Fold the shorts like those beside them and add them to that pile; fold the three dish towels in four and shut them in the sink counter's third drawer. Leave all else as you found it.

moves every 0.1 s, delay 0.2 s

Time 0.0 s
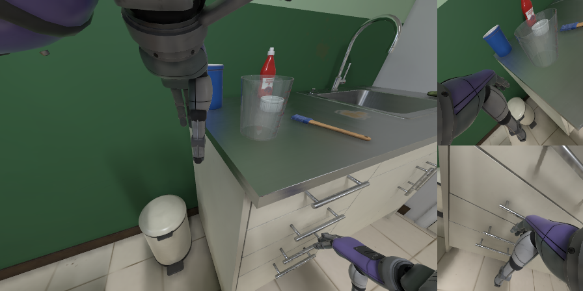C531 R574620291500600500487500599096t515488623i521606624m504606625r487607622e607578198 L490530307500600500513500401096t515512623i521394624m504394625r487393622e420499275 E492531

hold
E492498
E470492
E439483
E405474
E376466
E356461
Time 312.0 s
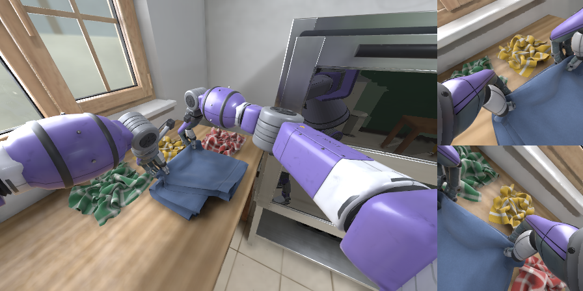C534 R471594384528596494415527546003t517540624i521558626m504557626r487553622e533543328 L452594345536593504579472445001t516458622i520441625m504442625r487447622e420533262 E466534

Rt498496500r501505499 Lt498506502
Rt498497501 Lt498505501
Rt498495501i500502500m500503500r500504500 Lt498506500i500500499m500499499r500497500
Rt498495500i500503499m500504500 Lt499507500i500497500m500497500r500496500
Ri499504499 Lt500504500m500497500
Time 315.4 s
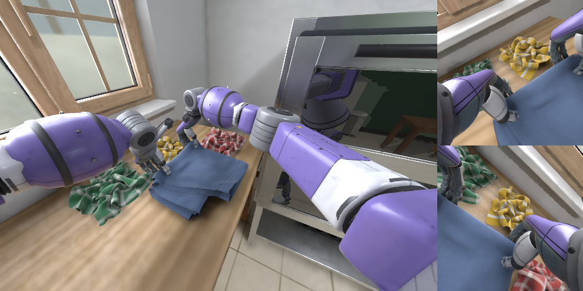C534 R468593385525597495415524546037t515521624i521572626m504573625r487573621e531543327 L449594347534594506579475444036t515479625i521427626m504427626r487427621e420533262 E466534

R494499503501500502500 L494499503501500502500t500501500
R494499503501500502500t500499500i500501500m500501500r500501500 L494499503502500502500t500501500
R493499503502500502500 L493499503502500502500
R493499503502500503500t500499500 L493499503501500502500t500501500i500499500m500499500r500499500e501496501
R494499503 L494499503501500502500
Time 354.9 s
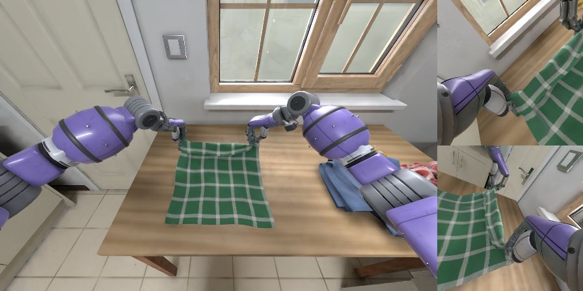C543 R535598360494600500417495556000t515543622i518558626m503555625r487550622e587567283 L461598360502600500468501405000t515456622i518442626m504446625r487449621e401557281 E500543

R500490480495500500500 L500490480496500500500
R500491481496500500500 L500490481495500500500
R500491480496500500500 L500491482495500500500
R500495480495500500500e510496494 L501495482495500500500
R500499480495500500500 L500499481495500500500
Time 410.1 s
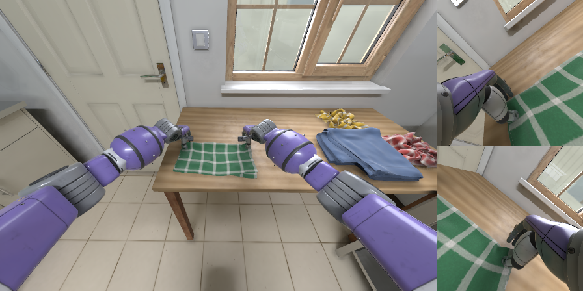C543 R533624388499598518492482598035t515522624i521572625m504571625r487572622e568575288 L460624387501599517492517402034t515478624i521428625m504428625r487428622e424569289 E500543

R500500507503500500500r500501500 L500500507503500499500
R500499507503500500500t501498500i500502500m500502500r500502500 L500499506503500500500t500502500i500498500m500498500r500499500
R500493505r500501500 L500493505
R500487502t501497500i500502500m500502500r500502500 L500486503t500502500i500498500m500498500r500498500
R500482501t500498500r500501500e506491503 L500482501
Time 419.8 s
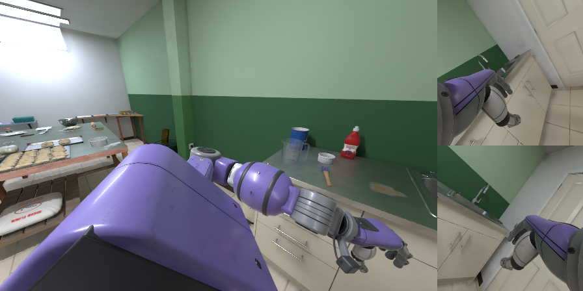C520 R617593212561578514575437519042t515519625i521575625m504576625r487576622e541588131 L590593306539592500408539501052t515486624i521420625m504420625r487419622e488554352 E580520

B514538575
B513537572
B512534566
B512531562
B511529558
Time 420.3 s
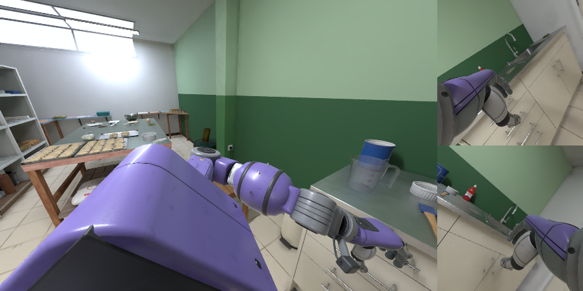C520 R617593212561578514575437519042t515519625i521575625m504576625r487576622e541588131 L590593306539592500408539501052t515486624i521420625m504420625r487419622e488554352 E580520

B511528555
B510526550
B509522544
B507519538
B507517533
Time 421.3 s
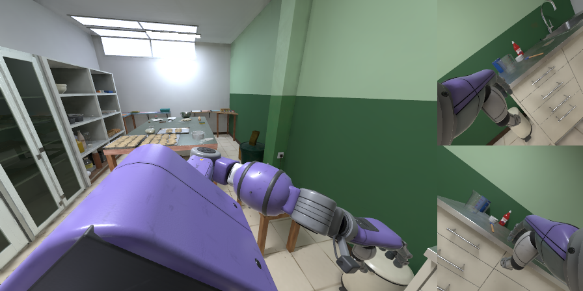C520 R617593212562578514575437519042t515519625i521575625m504576625r487576622e541588131 L590593306539592500408539501052t515486624i521420625m504420625r487419622e488554352 E580520

hold
hold
hold
hold
hold
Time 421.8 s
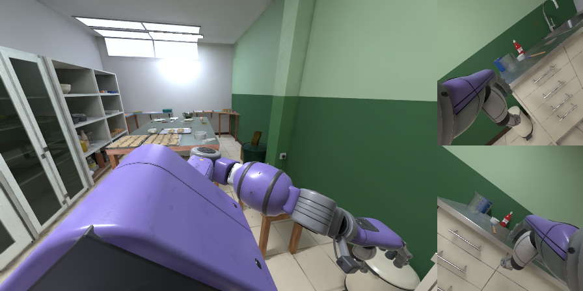C520 R617593212562578514575437519042t515519625i521575625m504576625r487576622e541588131 L590593306539592500408539501052t515486624i521420625m504420625r487419622e488554352 E580520

E489500
E467500
E436500
E403500
E376500
E355500
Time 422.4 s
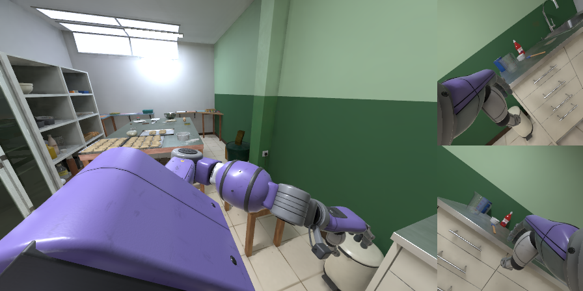C520 R618593238557578527569437535042t515519625i521575625m504576625r487576622e561588143 L571593324538592508410539481052t515486624i521420625m504420625r487419622e462554347 E567520

E343500
E342500
E351500
E371500
E399500
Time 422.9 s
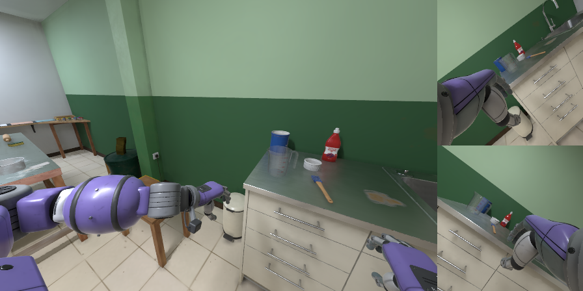C520 R569593326516578561518437575042t515519625i521575625m504576625r487576622e605588221 L473593345519592535456539419052t515486624i521420625m504420625r487419622e384554277 E517520

E433500
hold
hold
hold
hold
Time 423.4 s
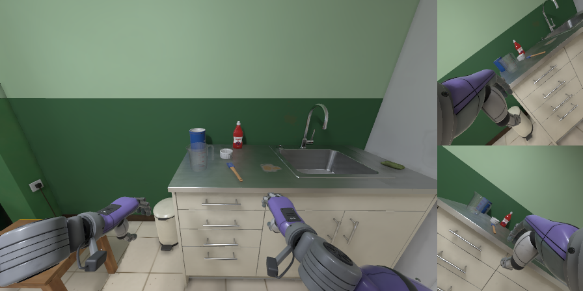C520 R537593342498578563495437577042t515519625i521575625m504576625r487576622e602588253 L440593333508592539482539410052t515486624i521420625m504420625r487419622e375554241 E500520

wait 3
R500502500 L500502500
R500507500e495515496 L500507500e500508500
R500513500e490528494 L500513500499500500500e500516500
R500518499499500500500e489536493 L500518499e500522500
R500520500e489536494 L500520500e500524500
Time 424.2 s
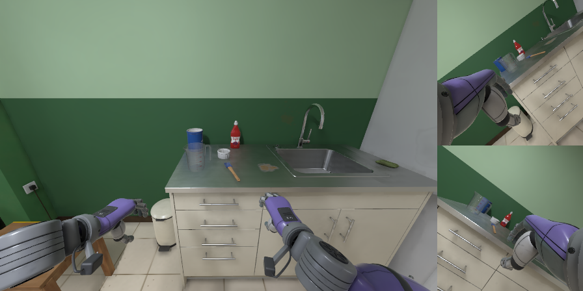C520 R537593342497578563495437578042t515519625i521575625m504576625r487576622e600592251 L439594332507592538482539410052t515486624i521420625m504420625r487419622e375556241 E500520

R500526500e488538492 L500526500e500526500
R500526500e489537492 L500526500e500526500
R500523500e491533494 L500522500e500524500
R500520500e492530496 L500520500e500522500
R500521500e492529496 L500521500e500522500
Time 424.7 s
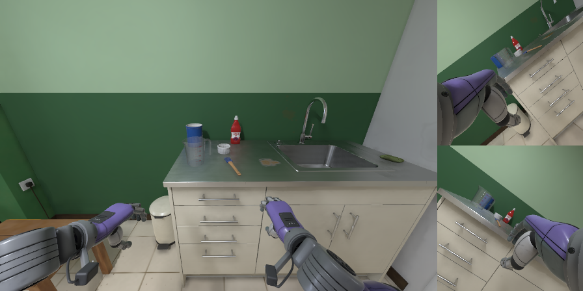C520 R537595338497578562495438578042t515519625i521575625m504576625r487576622e595600244 L439595329507592538482538409052t515486624i521420625m504420625r487419622e375557238 E500520

R500521500e492528496 L500522500e500522500
R500519500e493526497 L500520500e500520501
R500520500e493527497 L500520500e500520501
R500521501e493527497 L500520500e500521500
R500521501e493527497 L500521500e500521501
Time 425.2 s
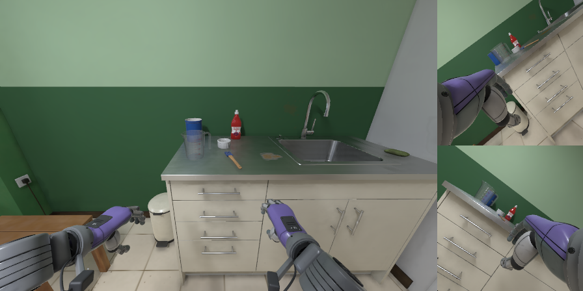C520 R537595336498578562495438578042t515519625i521575625m504576625r487576622e591604240 L439595326507592538482539409052t515486624i521420625m504420625r487419622e375558235 E500520

R500520500e493526497 L500520501e500520501
R500521500e493527497 L500520501e500521501
R500522500e492528496 L500522500e500522500
R500522500e491528496 L500522500e500521500
R500520500e491527497 L500520500e499520500
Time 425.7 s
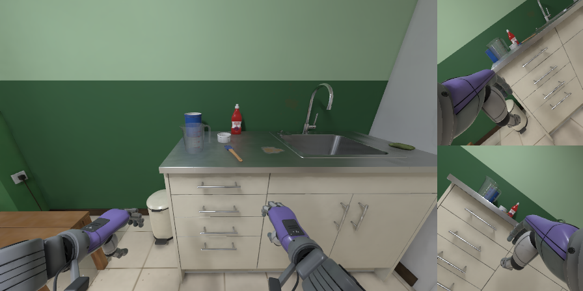C520 R537595334498578562495438578042t515519625i521575625m504576625r487576622e587607236 L439595324507592538482539409052t515486624i521420625m504420625r487419622e375558233 E500520

R499520500e490528497 L500521500e499520500
R500521500e489529496 L500521500e499521500
R500518500e489528498 L500518500e499519501
R500512500501500500500e490527502 L500512500501500500500e498515501
R500506500e489520501 L500507500e499511500
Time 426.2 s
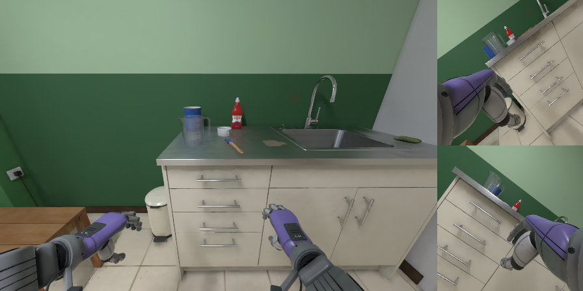C520 R537595331498578562495438578042t515519625i521575625m504576625r487576622e582610231 L439595321507592538482539409052t515486624i521420625m504420625r487419622e374557231 E500520

Re491509499 L500502500e500506499
hold
hold
hold
hold
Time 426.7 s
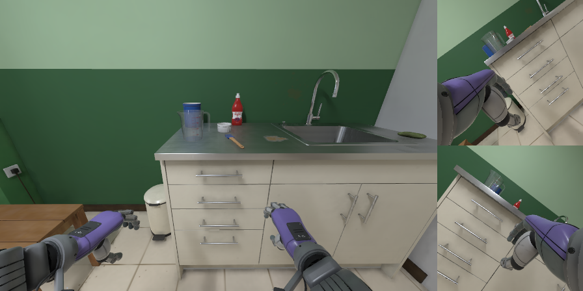C520 R537592330497578563495437577042t515519625i521575625m504576625r487576622e579611230 L439592320507592539482540410052t515486624i521420625m504420625r487419622e374556229 E500520

B503501500
B514504501
B530509502
R499502503 B542513503
B545514503
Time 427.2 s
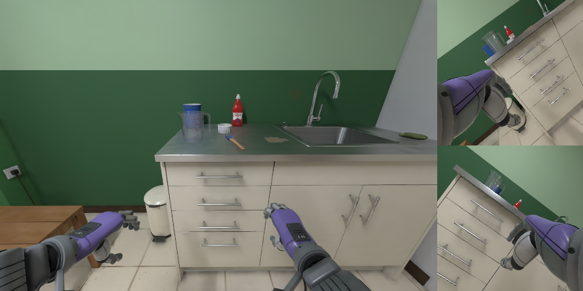C520 R537592330497577563495437577042t515519625i521575625m504576625r487576622e579611228 L439592320507592539482540410052t515486624i521420625m504420625r487419622e375556227 E500520

B539512502
B525508501
hold
hold
hold
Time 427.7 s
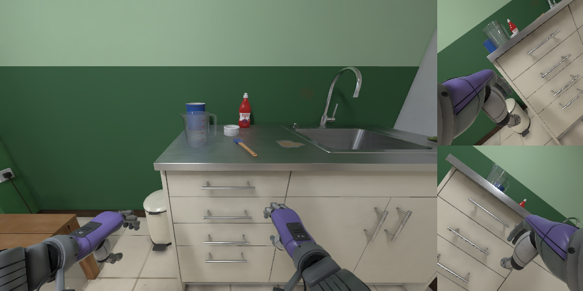C520 R537592329498578563495437578042t515519625i521575625m504576625r487576622e579611229 L439593320508592538482539410052t515486624i521420625m504420625r487419622e374555228 E500520

hold
hold
hold
hold
R500502500 L500502500
R500508500e490512497 L500508500e501512500
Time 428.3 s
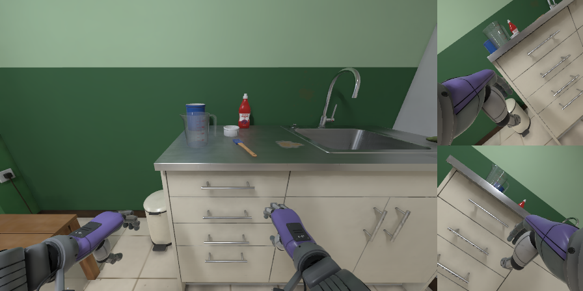C520 R537592330497578563495437577042t515519625i521575625m504576625r487576622e578611230 L439592320507592539482539410052t515486624i521420625m504420625r487419622e374556229 E500520

R500516500e482524496 L500516500e501523500
R500524501499500500500e481531496 L500524501499500500500e501531500
R500528501e482531494 L500528501e502535499
R500527500e485529494 L500527500e502535498
R500524500e488528496 L500524500e502532498
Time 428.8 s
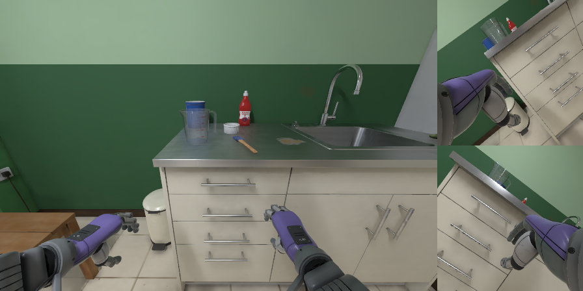C520 R537593328497578562495438578042t515519625i521575625m504576625r487576622e571615225 L439593318507592538482539409052t515486624i521420625m504420625r487419622e375561227 E500520

R500520500e490526500 L500520501e503533499
R500518500e490526501 L500521502e506543497
R500516500501500500500e489526503 L500522501499500500500e505540499
R499510500e482526505 L500517501e501525502
Re477516503
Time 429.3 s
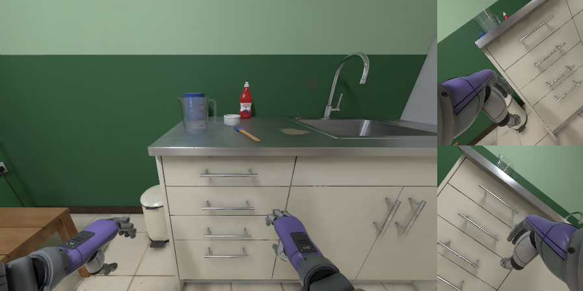C520 R537592323497578563495437578042t515519625i521575625m504576625r487576622e565615220 L439593314507592537482538409052t515486624i521420625m504420625r487419622e377566221 E500520

R500499500
hold
hold
hold
R494508504502501500500e500500495
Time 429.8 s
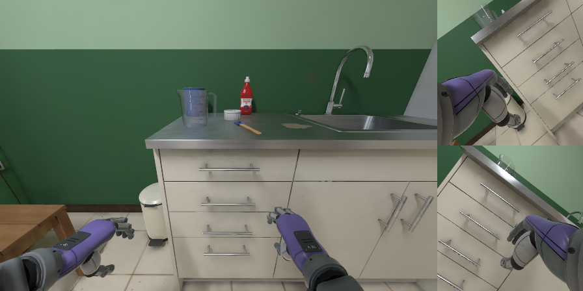C520 R537589322497578563495437577042t515519625i521575625m504576625r487576622e560616220 L439592313507593537482538409052t515486624i521420625m504420625r487419622e377565221 E500520

R488515508504501500500m500499500r500499500e501500493
R485519510504500500500e502500493
R486518510504500500500e502499496
R486518510504501500500e501499497
R485518510504501500500i500499500e499500498
